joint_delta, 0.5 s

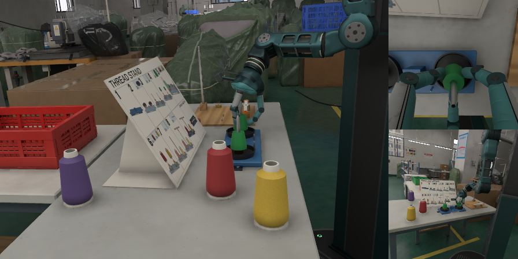R joints 61 -13 103 46 -78 86, 290 -189 807, 17 -12 -98, -91 -40 -11, 34, tips 0 -25 152, 22 13 152, -22 13 152. Torso joints 769. Base. Camera 941 764 1145, -43 -85 -30, -88 47 -6

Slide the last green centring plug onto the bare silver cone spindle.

R500499503499498502505t500497500i503501500m499501500
